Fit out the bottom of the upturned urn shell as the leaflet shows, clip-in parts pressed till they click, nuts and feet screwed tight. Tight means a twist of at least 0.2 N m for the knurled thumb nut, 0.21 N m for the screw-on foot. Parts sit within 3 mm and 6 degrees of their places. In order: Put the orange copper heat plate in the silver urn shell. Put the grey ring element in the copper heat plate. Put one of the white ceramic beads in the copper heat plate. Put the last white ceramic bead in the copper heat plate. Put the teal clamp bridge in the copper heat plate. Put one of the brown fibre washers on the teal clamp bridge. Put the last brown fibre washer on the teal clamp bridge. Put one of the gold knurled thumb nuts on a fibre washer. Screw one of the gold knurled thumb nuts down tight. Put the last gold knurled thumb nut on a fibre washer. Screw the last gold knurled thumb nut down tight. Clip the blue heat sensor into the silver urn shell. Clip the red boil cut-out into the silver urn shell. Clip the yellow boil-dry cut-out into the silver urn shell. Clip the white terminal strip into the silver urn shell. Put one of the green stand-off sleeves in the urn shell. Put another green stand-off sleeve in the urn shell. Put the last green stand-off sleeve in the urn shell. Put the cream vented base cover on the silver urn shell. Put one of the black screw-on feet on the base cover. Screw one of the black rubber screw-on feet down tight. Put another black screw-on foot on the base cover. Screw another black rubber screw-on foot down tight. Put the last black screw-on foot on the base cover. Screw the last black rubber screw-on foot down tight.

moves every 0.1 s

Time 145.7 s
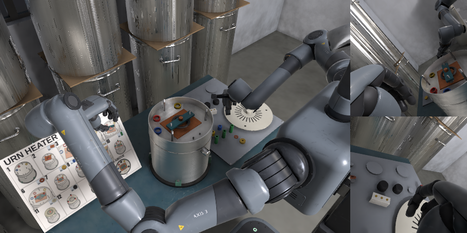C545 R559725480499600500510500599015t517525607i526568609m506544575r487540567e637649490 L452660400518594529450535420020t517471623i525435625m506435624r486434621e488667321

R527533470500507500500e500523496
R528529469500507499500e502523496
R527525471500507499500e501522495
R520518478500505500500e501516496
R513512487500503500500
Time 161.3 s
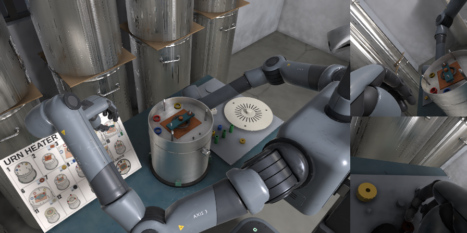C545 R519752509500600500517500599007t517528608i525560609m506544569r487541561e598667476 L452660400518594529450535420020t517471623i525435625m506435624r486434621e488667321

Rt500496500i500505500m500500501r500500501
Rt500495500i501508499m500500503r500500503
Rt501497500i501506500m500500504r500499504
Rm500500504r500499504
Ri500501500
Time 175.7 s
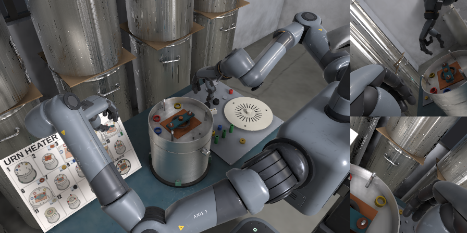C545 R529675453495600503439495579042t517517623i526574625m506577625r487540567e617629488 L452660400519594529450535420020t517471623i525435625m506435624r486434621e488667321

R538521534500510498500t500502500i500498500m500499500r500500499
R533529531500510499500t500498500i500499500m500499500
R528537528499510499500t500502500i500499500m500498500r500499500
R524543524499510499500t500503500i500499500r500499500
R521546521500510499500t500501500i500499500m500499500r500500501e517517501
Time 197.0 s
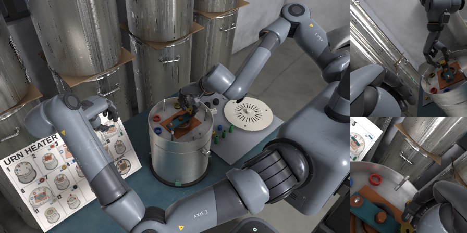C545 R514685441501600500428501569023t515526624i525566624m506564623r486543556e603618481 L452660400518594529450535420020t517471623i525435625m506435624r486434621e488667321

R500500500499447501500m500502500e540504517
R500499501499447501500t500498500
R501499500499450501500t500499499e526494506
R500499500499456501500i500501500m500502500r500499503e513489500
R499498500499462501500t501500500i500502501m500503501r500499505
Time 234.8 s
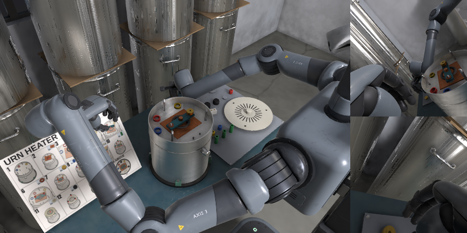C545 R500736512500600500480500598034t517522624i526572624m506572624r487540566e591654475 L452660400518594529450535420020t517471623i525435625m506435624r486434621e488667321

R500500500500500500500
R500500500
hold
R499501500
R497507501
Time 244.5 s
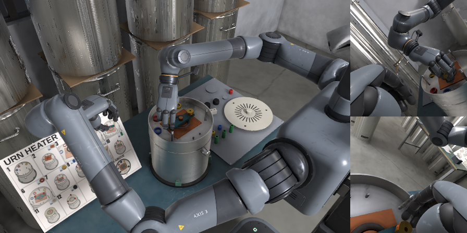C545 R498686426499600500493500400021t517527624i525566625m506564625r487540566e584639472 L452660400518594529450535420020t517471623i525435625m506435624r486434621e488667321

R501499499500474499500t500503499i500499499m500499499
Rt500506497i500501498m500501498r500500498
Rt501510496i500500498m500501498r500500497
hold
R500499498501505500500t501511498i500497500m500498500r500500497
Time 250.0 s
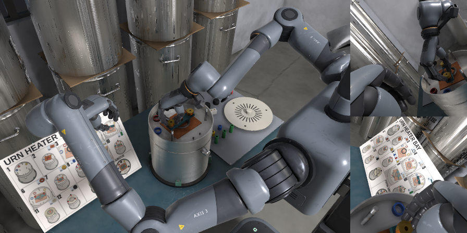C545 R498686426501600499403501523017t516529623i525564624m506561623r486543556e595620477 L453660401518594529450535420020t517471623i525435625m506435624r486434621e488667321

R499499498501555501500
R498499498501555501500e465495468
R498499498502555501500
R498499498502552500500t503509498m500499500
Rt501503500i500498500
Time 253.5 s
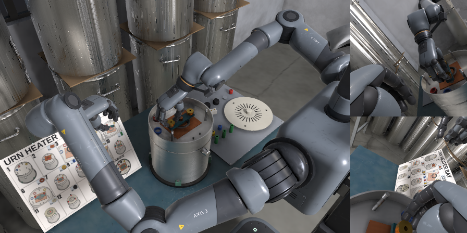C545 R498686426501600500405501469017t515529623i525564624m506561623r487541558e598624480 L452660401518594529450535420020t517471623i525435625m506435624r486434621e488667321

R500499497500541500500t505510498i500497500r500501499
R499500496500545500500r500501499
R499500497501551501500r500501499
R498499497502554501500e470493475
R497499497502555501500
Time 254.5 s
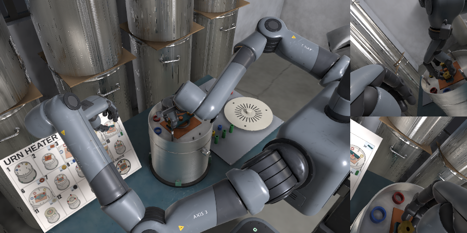C545 R498686425500600499457501590020t515528623i525565624m506563624r486543556e577621461 L452660400518594529450535420020t517471623i525435625m506435624r486434621e488667321

R499499500500459501500t500498500i500502500m500501499e523495525
R499500500500450500500t500498500i500503501m500502500
R500500500500447500500t500497500i500504500m500503500e532502530
R501500500500448501500t500497500
R501500500499448501500e528503521
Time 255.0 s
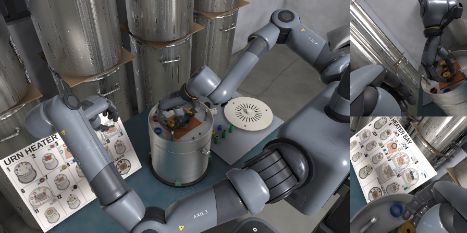C545 R497686425501600500402501518027t515524623i526569624m506566623r486543556e592621475 L452660400518594529450535420020t517471623i525435625m506435624r486434621e488666321

R500499500499451500500r500500501
R500498501499458501500t501500500m500502501r500499505e511494505
R500499500499461501500i500501500m500503501
R499499500500462500500r500499505
R500500500500463500500t501500500r500499505e492528502
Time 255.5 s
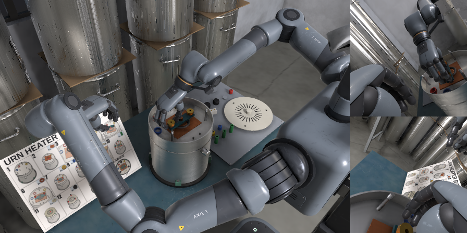C545 R497686425500600501418500443030t516523623i526570624m506569624r487542562e597622479 L452660400518594529450535420020t517471623i525435625m506435624r486434621e488667321

R500500499500460500500e487547500
R501500500500454500500r500499503e477549491
R501500500500449499500i500497500m500497500r500499503
R500500500500448499500i499492500m500492500
R500500499500454500500i499489500m500489500r500500501
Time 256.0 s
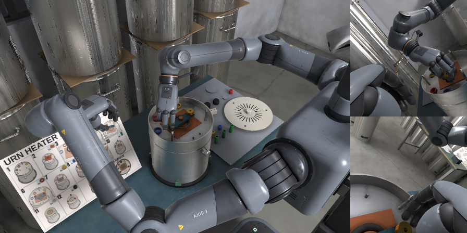C545 R497686425499600499493499400026t517523623i525565624m506565624r487540567e584641471 L452660400518594529450535420020t517471623i525435625m506435624r486434621e488667321

R501500499500474500500t500502500i500501500m500501500
R501500500501492499500t500508499i500501499m500501499r500500498
Rt501513498i500500499m500501499r500500497
Rt501513498m500497499r500500497
R500499498501505500500t501511498i500497500r500500497
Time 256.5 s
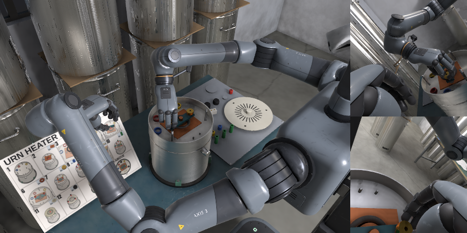C545 R498686426500600499507499400019t517528623i525564624m506562623r487540564e579642466 L452660401518594529450535420020t517471623i525435625m506435624r486434621e488667321

R500500498501525500500i500496500m500498500r500500497e520496521
R501500498501545500500i500496499r500500497
R502500498500551500500m500499500r500500497
R502500498499551500500t503511498i500496499m500498500r500500497
R501500498499547500500
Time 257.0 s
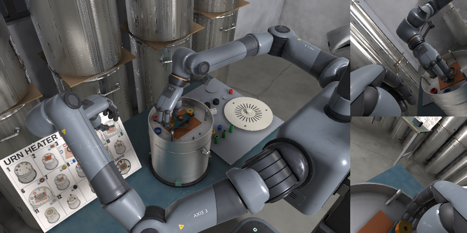C545 R497686426501600500431501427017t514529623i525564624m506561623r487540559e593637479 L452660401518594529450535420020t517471623i525435625m506435624r486434621e488667321

R501500497500544501500t504510498i500495499r500501498
R501500496500543501500
R500500496500543500500t505510498r500501499e501494500
R500501497500544500500r500501499
R500501496500548501500r500501499
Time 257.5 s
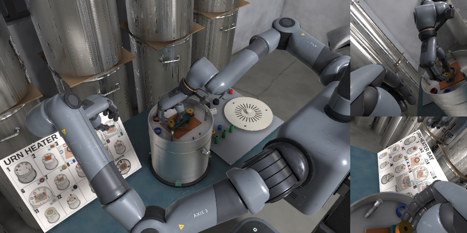C545 R498686426501600500400501501017t515529623i525563624m506560624r487542557e597631480 L453660401518594529450535420020t517471623i525435625m506435624r486434621e488667321

R499500496501552501500r500501499
R499500497501555501500e468497476
R498500497501556501500
R498500497501555501500
R498499497501553500500t505509498e465499462
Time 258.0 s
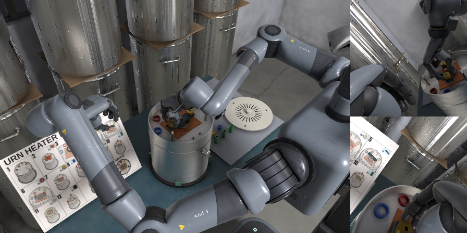C545 R498686426500600499450501586017t515529623i525563624m506561624r486542557e581631468 L453660400518594529450534420020t517471623i525435625m506435624r486434621e488667321

R498499498502531500500t502504500i500498500m500499500e479492474
R498500499502502501500t500499500i500500499m500499500
R498500499500476501500t500499500i500501500m500500499
R499500500499457500500t500498500i500502500m500501500e525496527
R500500500500449500500t500498499i500502500m500502499
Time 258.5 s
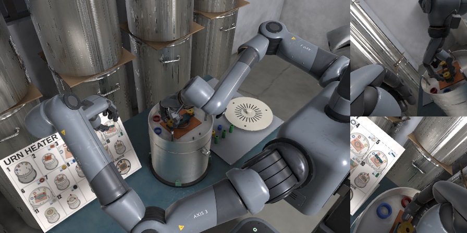C545 R497686426501600500427501569022t515526624i525565624m506563624r486542557e582628469 L452660400518594529450535420020t517471623i525435625m506435624r486434621e488667321

R500500499500448500500t500496500i500505500m500505500r500500501e533500529
R500500499499448500500t501496500m500507500r500499505
R500500499499447501500e528502520
R501500500499451501500t501500500r500499505
R501499501499456500500t501501500r500499505e512493506
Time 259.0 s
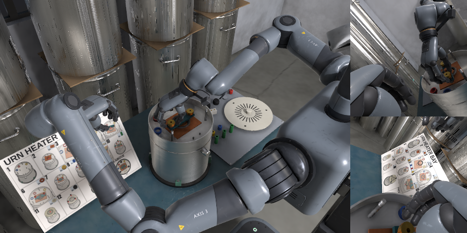C545 R498686425500600501402501479031t516523624i526570624m506570624r487541562e597629480 L452660400518594529450535420020t517471623i525435625m506435624r486434621e488666321

R500499500498459500500r500499505
R499499500499459500500
R499499499499459500500e490524497
R500499499499456500500e481538492
R501500500500451499500t500502500
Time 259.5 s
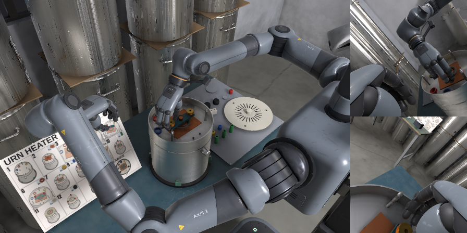C545 R498686425500600500447500415030t517523624i526570624m506570624r487540566e594637479 L452660400518594529450535420020t517471623i525435625m506435624r486434621e488666321

R501500500500448499500t500501500i499494500m500494500
R500499499500447500500i499489500m500489500
R501500499500463500500i499489500m500489500
R501500499500485499500t500506500i500500499m500501500
Rt501511498i500502499m500503499r500500498
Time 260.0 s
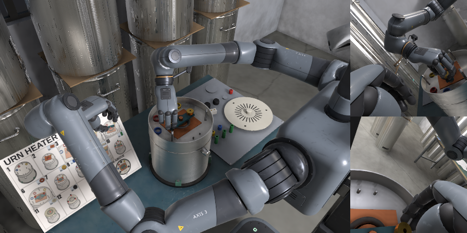C545 R498686425500600499508499400022t517524624i525563624m506562624r487540566e579642466 L452660400518594529450535420020t517471623i525435625m506435624r486434621e488666321

Rt501515497i500500499m500502499r500500497
Ri500498499
R500500498501516500500i500496499m500498499r500500497
R500500497501539500500i500495499r500500497e530496530
R501500498500550500500m500498500
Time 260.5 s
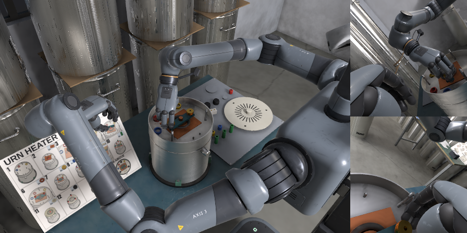C545 R497686426500600501471501404018t515529623i525564624m506562623r487540562e585642472 L452660401519594529450535420020t517471623i525435625m506435624r486434621e488666321

R502500498499551500500m500499500r500500497
R502500498499549500500t504510498
R501500497500546500500r500501497
R501500497500544500500
R501500497500543501500r500501498e506494503
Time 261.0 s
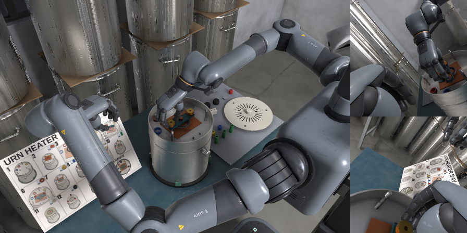C545 R498686426501600501408501462017t515529623i525564624m506561623r487541558e598632481 L452660401518594529450535420020t517471623i525435625m506435624r486434621e488667321

R500501497500545501500r500501498
R500501497500548501500
R499500497500552501500t505509498r500501499
R499500497500554501500e470496478
R498500497501555500500
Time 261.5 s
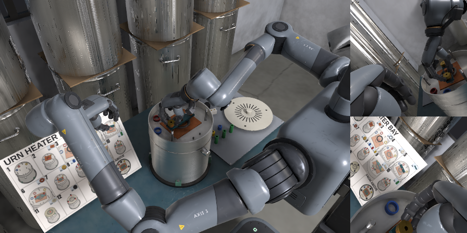C545 R498686426500600499415501553017t515529623i525564624m506561623r486543556e590632476 L453660401518594529450534420020t517471623i525435625m506435624r486434621e488667321

R498500498501556500500
R498500498501556501500t505510498e464496462
R498499498502539501500t503505499i500497499e475489470
R498499499502511500500t499500500i500499500
R498500500500483500500t500499500i500501500m500500499e509494510
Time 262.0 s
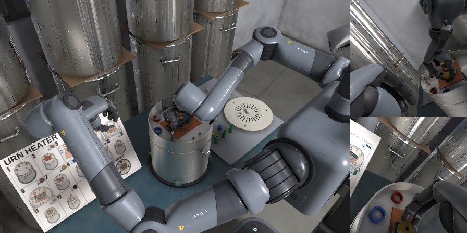C545 R498686426501600500459500591019t514528623i525564625m506563623r486543556e576630463 L452660400518594529450535420020t517471623i525435625m506435624r486434621e488666321

R498500500499462500500t500498500i500502500m500501500
R500500500500451500500t501498500i500503500m500502500e530496530
R501500499500448501500t500498500i500503500m500502500
R501500499499447500500t500497500i500503500m500503500e533502527
R500500500499448500500
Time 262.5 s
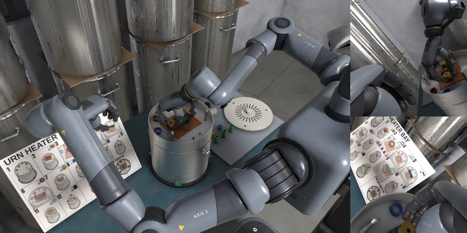C545 R497686425501600501402501521026t515524624i525568624m506566623r486543556e591629476 L452660400518594529450535420020t517471623i525435625m506435624r486434621e488666321

R500500500498450501500i500502500m500503501r500499503
R500500500498455500500t501500500m500503501r500498506e514492507
R500499500499458500500r500497507
R500498500499459500500t501500500r500499506
R500499500499459500500t501500500m500501500r500500505
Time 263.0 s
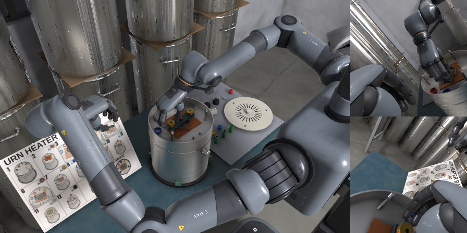C545 R498686425500600501419501441029t516524624i526570625m506569624r487540564e597628480 L452660400518594529450535420020t517471623i525435625m506435624r486434621e488667321

R500500500499457500500e484538494
R500500500500452500500
R501501500500449499500t500501500i500495500m500496500r500500501
R501499498500448499500i499490500m500490500
R501499497499457499500i499491500m500492500
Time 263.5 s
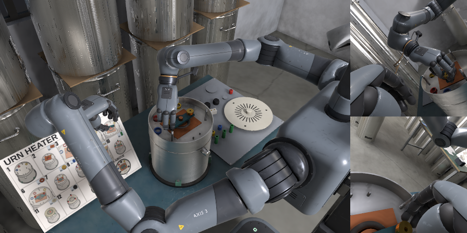C545 R498686425499600500497500400023t517524624i525564625m506564624r487540567e583642471 L452660400518594529450535420020t517471623i525435625m506435624r486434621e488666321

R501499498499477499500t500506499i500500499m500500499r500500499
Rt501512498i500500499m500501499r500500497
Rt501515497i500500499m500500499
Ri500498499r500500497
R500500498501511499500i500496499r500500497
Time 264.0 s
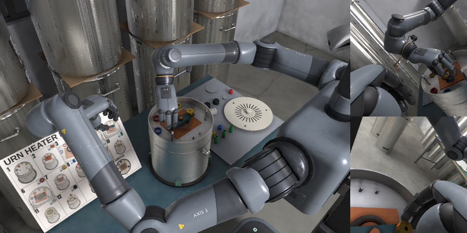C545 R498686426500600499506499400019t517528623i525564624m506563623r487540563e579642466 L452660401518594529450535420020t517471623i525435625m506435624r486434621e488666321

R500500497501533499500m500498500r500500497e524496525
R501500498501548500500m500499500r500500497
R502500499500551500500r500500497
R502500498499550500500
R501500497499546500500i500495499m500499500r500501497
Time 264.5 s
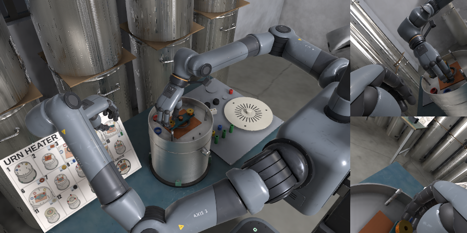C545 R498686426500600501428501430017t515529623i525564624m506561623r487540559e594637479 L452660401518594529450535420020t517471623i525435625m506435624r486434621e488667321

R501500497500544500500t504509499
R501500497500544500500e506493503
R500501497500545501500t505510498i499495499r500501499
R500501497500547501500r500502499
R500501497500551501500
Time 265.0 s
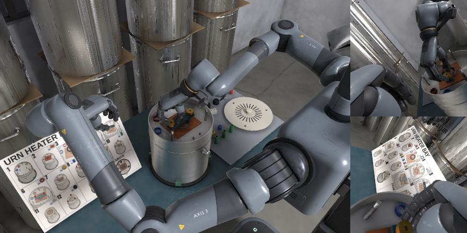C545 R498686426501600500400501509017t515529623i525564625m506561623r486543556e596633480 L453660401518594529450535420020t517471623i525435625m506435624r486434621e488667321

R499501497500554501500i499494498
R498500497501555500500e465497473
R498500498501555500500
R498500498501556501500e464498464
R498499498502547500500t504507498i500497499e470487464
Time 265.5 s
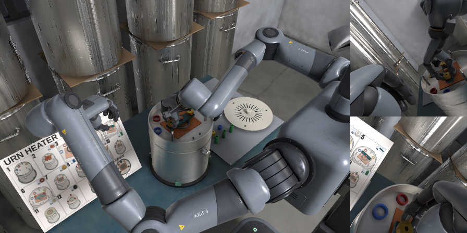C545 R498686426500600499456501590017t515529623i525564624m506561623r486543556e580633467 L453660400518594529450535420020t517471623i525435625m506435624r486434621e488666321

R498499499502520500500t501502500i500499500
R499500499501491501500t500499500i500501500m500501500
R499500500500467501500t500498500i500501500m500501500e519494521
R499500500499453500500t500498500i500502500m500502500
R500500500499449500500t500498500i500503500m500502500
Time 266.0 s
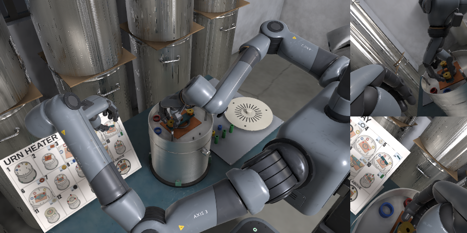C545 R497686425501600500422501563023t515526624i525566624m506564624r486543556e584628470 L452660400518594529450535420020t517471623i525435625m506435624r486434621e488667321

R501500499499448500500t500496500i500503500m500504500e533503528
R501500500499448500500m500503500
R500500500499449501500t500498500i500502500m500503500r500499502e525501517
R500499500499453501500t501500500m500502500r500498506e516494509
R500499501499457500500i500502500m500502500r500497506
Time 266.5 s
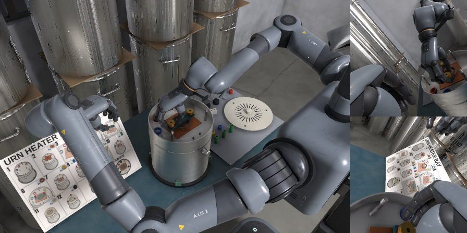C545 R498686425500600501404501474029t516523624i526569624m506568624r487542560e597628480 L452660400518594529450535420020t517471623i525435625m506435624r486434621e488666321

R500499500499459500500r500498507
R500500500499459500500r500499505
R500500499499459500500t501500500r500500504e487529495
R500499499499454500500e478536489
R501500500500449499500t501504500i500498500m500498500
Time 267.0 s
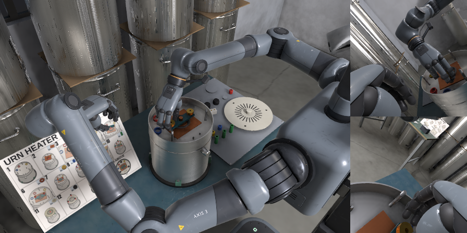C545 R498686426499600500454500411030t517523624i526570624m506569624r487540566e593639478 L452660401518594529450535420020t517471623i525435625m506435624r486434621e488667321

R500499500500447499500t500510500i499492500m500492500
R500499498500452499500t500512500i499489500m500489501
R501499498500472499500t500501499i500499500m500501500
Rt500504498m500503499r500500499
Rt501509497i500502499m500503499r500500497
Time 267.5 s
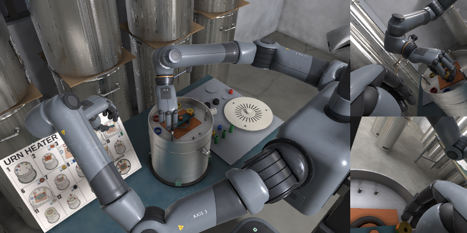C545 R498686426500600500508500400023t517526624i525566624m506565624r487540566e579642466 L452660400518594529450535420020t517471623i525435625m506435624r486434621e488667321

R501500499500500500500t501511497i500499499m500499499
Rt501511497i500496499m500497499r500500497
R500500498501505499500m500497499r500500497
R500500498501525499500e519498519
R501500498501545500500r500500497
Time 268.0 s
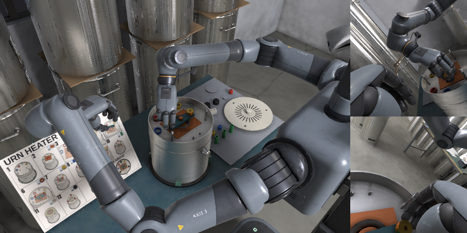C545 R497686426500600501482501402018t516529623i525565624m506562623r487540561e582642470 L452660400519594529450535420020t517471623i525435625m506435624r486434621e488666321

R502500498500551500500t501510498r500500497e537490532
R502500498499551500500
R501500497499548500500t503509498r500501497
R501500497500545500500t504509498i500497499m500499500
R501500497500543500500e510488505
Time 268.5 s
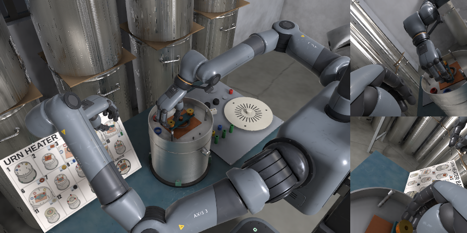C545 R498686426501600501412501453017t515530623i525565624m506562623r487541557e597634481 L452660401518594529450535420020t517471623i525435625m506435624r486434621e488666321

R500500497500544501500r500501499
R500500497500546501500r500502499
R500500497500550501500t504509498
R499500497501553501500
R498500497501555500500i500496499
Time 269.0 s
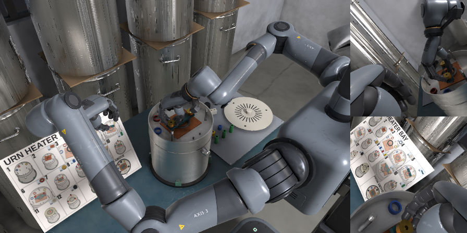C545 R498686426501600500409501542017t515530623i525565624m506562623r486543556e592633478 L453660401518594529450535420020t517471623i525435625m506435624r486434621e488666321

R498500498501556500500t505509498e463498469
R497499498501556501500
R497499498502552501500t504507499i500497500e467493463
Rt501503500i500499500e482487477
R498499499501500500500t499500500i500501500m500500499
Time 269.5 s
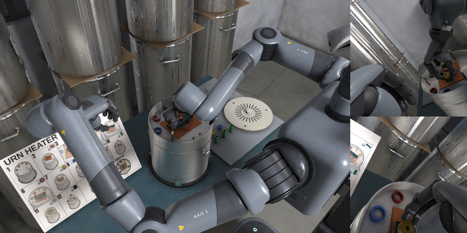C545 R498686425501600500463501593019t516529623i525565624m506563623r486543556e576630463 L452660400518594529450535420020t517471623i525435625m506435624r486434621e488666321

R498500500500474501500t499499500m500501500
R499500500500456501500t500498500i500502500m500501500e526493527
R500500500500450500500t500498500i500503500m500502500
R500500500500448500500t500498500i500502500
R501500500499447500500i500500499e532503525
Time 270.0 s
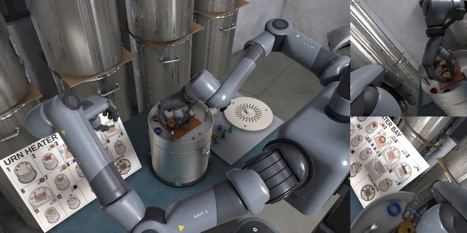C545 R497686425501600501406501533025t515525624i525568624m506566623r486543556e589629475 L452660400518594529450535420020t517471623i525435625m506435624r486434621e488667321

R501500500499448500500t500499499i500499500
R500499500499452501500t500500499e518497511
R500499501498456501500t501499500i500501501m500502501r500498504
R500499500499459500500i500502501m500503501r500497506
R500499500499460500500t501499501r500498506
